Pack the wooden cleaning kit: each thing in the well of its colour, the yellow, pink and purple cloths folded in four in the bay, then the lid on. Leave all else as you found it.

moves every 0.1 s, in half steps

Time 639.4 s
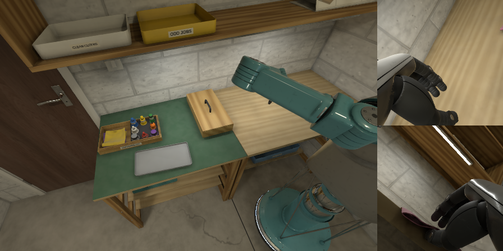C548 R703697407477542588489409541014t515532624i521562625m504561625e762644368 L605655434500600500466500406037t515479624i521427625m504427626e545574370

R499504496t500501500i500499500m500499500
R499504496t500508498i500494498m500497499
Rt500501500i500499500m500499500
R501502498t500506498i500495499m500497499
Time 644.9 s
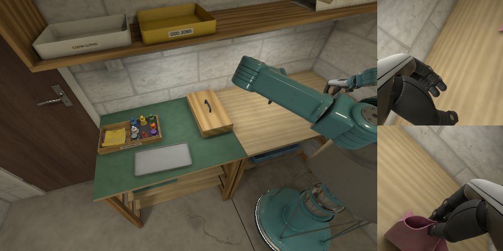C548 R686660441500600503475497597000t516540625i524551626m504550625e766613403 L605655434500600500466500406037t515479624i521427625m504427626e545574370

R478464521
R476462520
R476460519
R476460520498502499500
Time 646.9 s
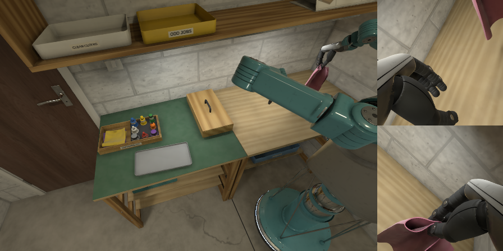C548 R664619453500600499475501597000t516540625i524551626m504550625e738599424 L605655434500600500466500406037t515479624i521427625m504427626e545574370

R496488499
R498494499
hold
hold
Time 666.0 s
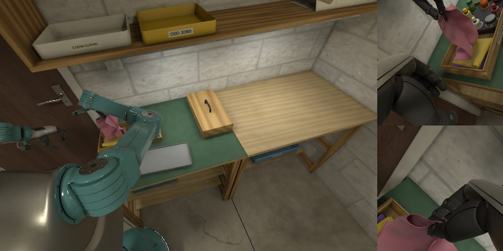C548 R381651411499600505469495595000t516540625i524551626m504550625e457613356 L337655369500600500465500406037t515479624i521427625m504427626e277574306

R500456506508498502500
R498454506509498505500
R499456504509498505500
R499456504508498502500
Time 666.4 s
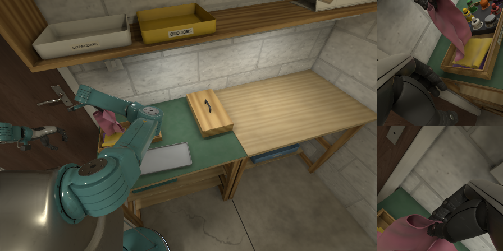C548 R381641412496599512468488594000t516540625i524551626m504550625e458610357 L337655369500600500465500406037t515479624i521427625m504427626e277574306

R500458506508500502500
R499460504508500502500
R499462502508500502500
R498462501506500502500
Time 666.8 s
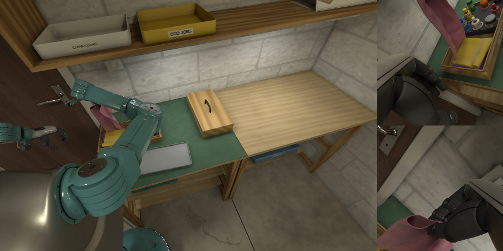C548 R381632413494598518468482593000t516540625i524551626m504550625e459607358 L337655369500600500465500406037t515479624i521427625m504427626e277574306

R497464497506500502500
R496466491
R498470483e505482503
R498474477
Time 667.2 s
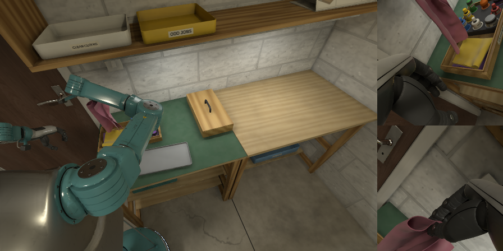C548 R380625411493598520468479592000t516540625i524551626m504550625e459604359 L337655369500600500465500406037t515479624i521427625m504427626e277574306

R498482468498502499500
R496484462496504499500
R495488455492504498500
R496492453492502498500
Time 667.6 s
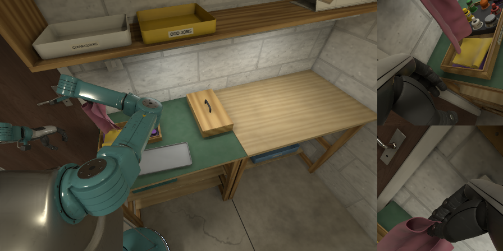C548 R380621403495598518470482594000t516540625i524551626m504550625e458602359 L337655369500600500465500406037t515479624i521427625m504427626e277574306

R496494453492502498500
R496494453492504498500
R496492451490504497500
R496492453490504497500
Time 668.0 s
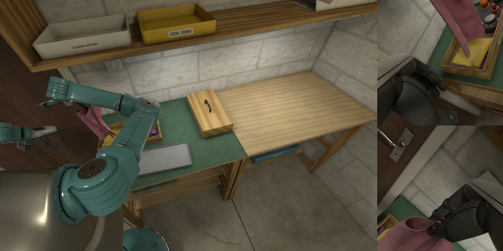C548 R379620393496599512472487595000t516541625i524551626m504550625e456602360 L337655369500600500465500406037t515479624i521427625m504427626e277574306

R497494458493502496500
R496496462495502497500e489492503
R496496470494502498500e495486505
R498496477e497484503
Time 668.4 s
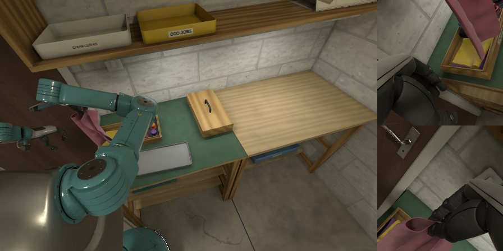C548 R378619384498600508473492596000t516541625i524551626m504550625e454601360 L337655369500600500465500406037t515479624i521427625m504427626e277574306

R499498487e501486502
R500500494498500499500e503486503
hold
hold
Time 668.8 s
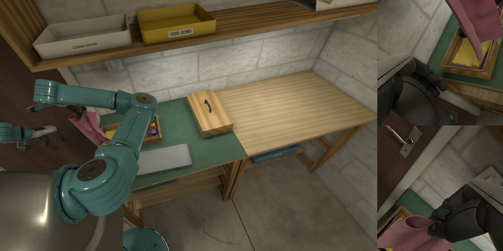C548 R378619382498600507474493596000t516541625i524551626m504550625e454598361 L337655369500600500465500406037t515479624i521427625m504427626e277574306

hold
hold
hold
hold
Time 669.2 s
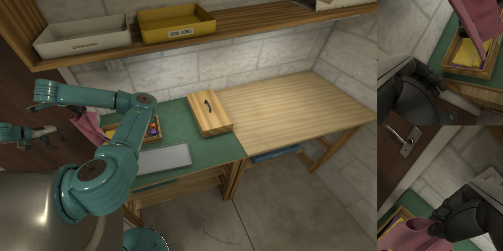C548 R378619382498600506473493596000t516541625i524551626m504550625e454598361 L337655369500600500465501406037t515479624i521427625m504427626e277574306

hold
hold
hold
hold
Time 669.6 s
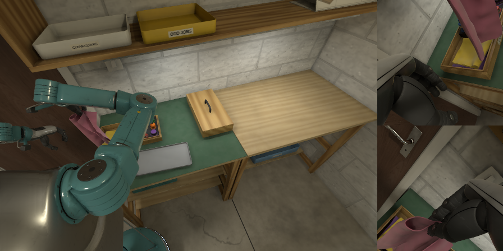C548 R378619382498600506473493596000t516541625i524551626m504550625e454598361 L337655369500600500465501406037t515479624i521427625m504427626e277574306

hold
hold
hold
hold
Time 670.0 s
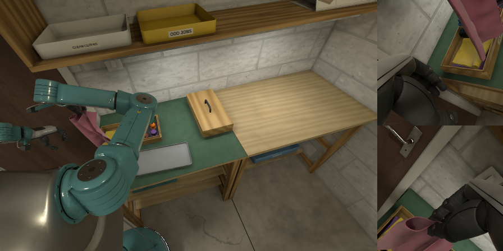C548 R378619382498600506473493596000t516541625i524551626m504550625e454598361 L337655369500600500465500406037t515479624i521427625m504427626e277574306

hold
B498499500
B489493500
B477484501
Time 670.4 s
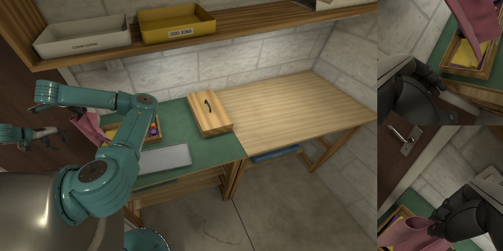C548 R380619381499600506473494596000t516541625i524551626m504550625e456598359 L339656367501600500465500406037t515479624i521427625m504427626e279574305

B466476501
R508496494 B459471501
B455468501
B454468501
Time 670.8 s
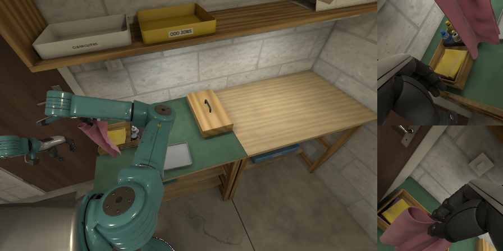C548 R398619365498600506473493596000t516541625i524551626m504550625e472598346 L357655352500600500465500406037t515479624i521427625m504427626e295574291

B458471501
B465476501
B475482501
B487491501
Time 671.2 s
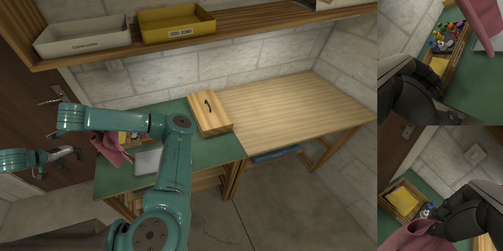C548 R412618353498600507473493596000t516541625i524551626m504550625e487598333 L371655340500600501466501406037t515479624i521427625m504427626e310574278

hold
hold
hold
hold
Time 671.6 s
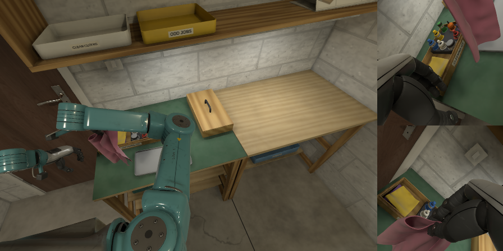C548 R411619354498600506473493596000t516541625i524551626m504550625e487598333 L370656341500600500466500406037t515479624i521427625m504427626e310574277

hold
hold
hold
hold
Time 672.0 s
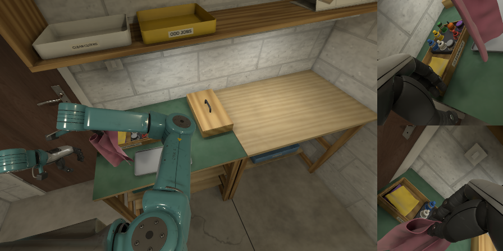C548 R411619354498600506473493596000t516541625i524551626m504550625e487598333 L370655340500600500466500406037t515479624i521427625m504427626e310574277

hold
hold
hold
hold
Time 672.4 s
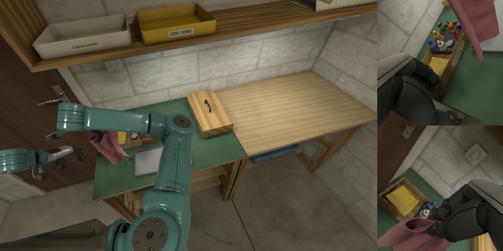C548 R411619354498600506473493596000t516541625i524551626m504550625e487598333 L370655340500600500466500406037t515479624i521427625m504427626e310574277

hold
hold
hold
hold
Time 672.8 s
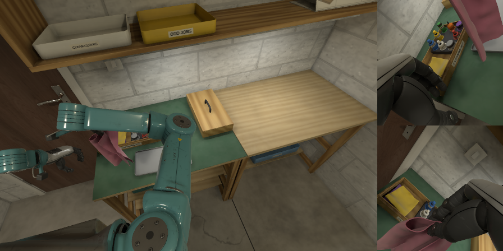C548 R411619354498600506473493596000t516541625i524551626m504550625e487598333 L370655340500600500466500406037t515479624i521427625m504427626e310574277

hold
hold
hold
hold
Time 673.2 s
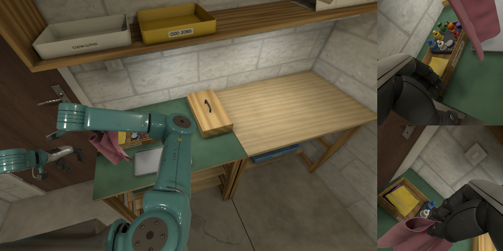C548 R411619354498600506473493596000t516541625i524551626m504550625e487598333 L370655340500600500466500406037t515479624i521427625m504427626e310574277

hold
hold
hold
hold
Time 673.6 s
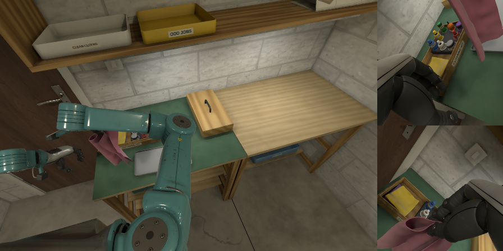C548 R411619354498600506473493596000t516541625i524551626m504550625e487598333 L370655340500600500466500406037t515479624i521427625m504427626e310574277

hold
hold
hold
hold
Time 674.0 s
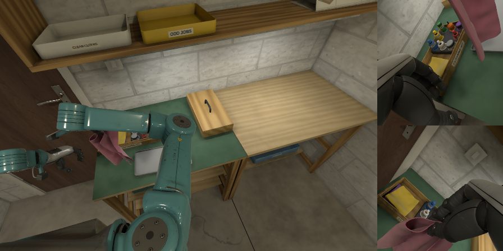C548 R411619354498600506473493596000t516541625i524551626m504550625e487598333 L370655340500600500466500406037t515479624i521427625m504427626e310574277

hold
hold
hold
hold
hold
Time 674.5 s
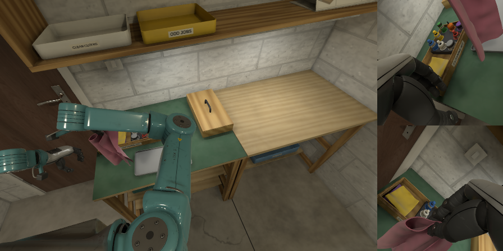C548 R411619354498600506473493596000t516541625i524551626m504550625e487598333 L370655340500600500466500406037t515479624i521427625m504427626e310574277

hold
hold
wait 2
R499500498
R498502493 L499502498
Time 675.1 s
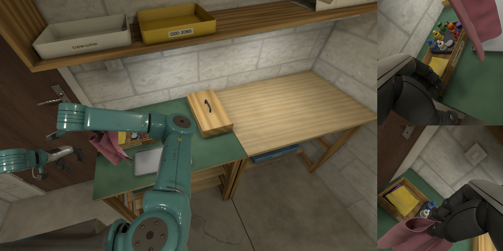C548 R411619354498600506473493596000t516541625i524551626m504550625e487598333 L370655340500600500466500406037t515479624i521427625m504427626e310574277

R497504487 L495504495502500499500
R497504481498498499500e499490502 L494506492505500497500
R495506472e503480503 L492506492507502498500
R492506467498498499500e499476504 L492508490507502498500
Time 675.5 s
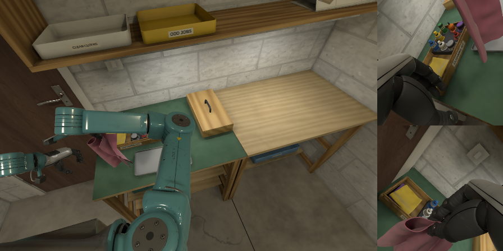C548 R410620349498600506472494596000t516541625i524551626m504550625e487596333 L369657339502600503465504406037t515479624i521427625m504427626e308576274

R491508463e497476503 L490510489507502498500
R490510460496498499500e493474504 L489512489507502498500
R490510458e491474504 L487510486509502496500
R490510458496498499500e489474503 L490512485509502496500
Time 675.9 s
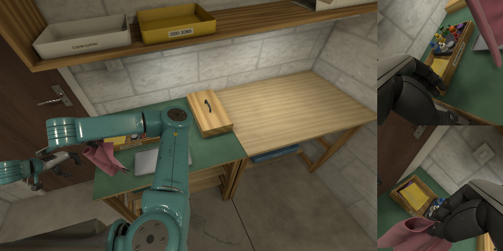C548 R408622341499600504471496595000t516541625i524551626m504550625e485591334 L367659337504600509464510407037t515479624i521427625m504427626e304581270

R490508458e487472503 L489512487507500496500
R490510458498498499500e483472502 L489512487507500498500
R490510458496498499500e485472502 L489512487509502498500
R490510458496496499500e482472499 L489512487509502496500
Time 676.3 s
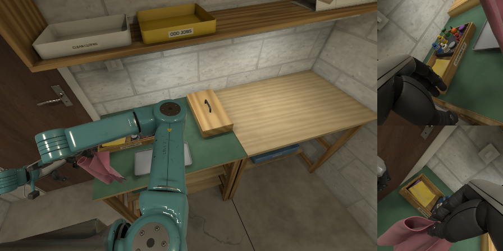C548 R406624332499600502469498595000t516541625i524551626m504550625e482585334 L365661334506599515463516408037t515479624i521427625m504427626e300586264

R490512458e480472499 L489512487507502496500
R491514463498498499500e480472499 L489514487507502496500
R494516469e484478500 L492516485509502496500
R495518474496498499500e484490498 L490516483511502497500
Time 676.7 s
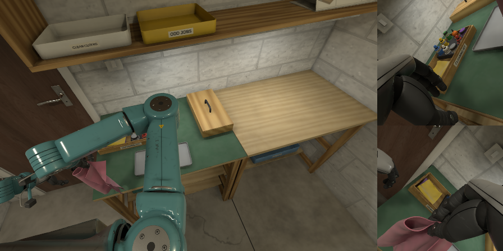C548 R405627323500600501468499595000t516541625i524551626m504550625e478579334 L363664331509597521462523410037t515479624i521427625m504427626e298591258

R497520479 L492518483512502495500
R498524483 L493520481510502494500
R499526489 L494520482509502496500
R499526496 L494518484509502496500
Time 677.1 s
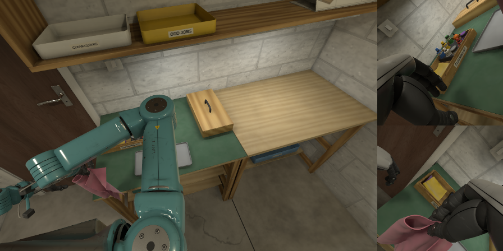C548 R404632320500600500467500594000t516541625i524551626m504550625e475581334 L361668328512595529462531413037t515479624i521427625m504427626e296598250

R501526496 L494520484510502494500
R501526496 L496520482510502494500
R501524496 L496518484509502496500
R501520498 L497516487507502498500
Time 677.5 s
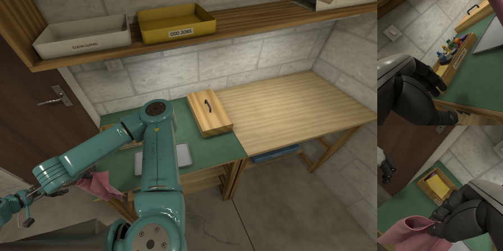C548 R404637319500600500467500594000t516541625i524551626m504550625e475585334 L360672324516592535462539416037t515479624i521427625m504427626e295604243

R501516498 L497514489507500498500
R501514498 L498510491505500497500
L498506493
R500504500
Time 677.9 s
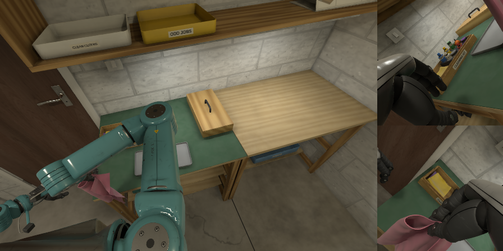C548 R404640318500600500467500594000t516541625i524551626m504550625e475587334 L360674322518591538462542417037t515479624i521427625m504427626e295607240

L500502500
hold
hold
hold
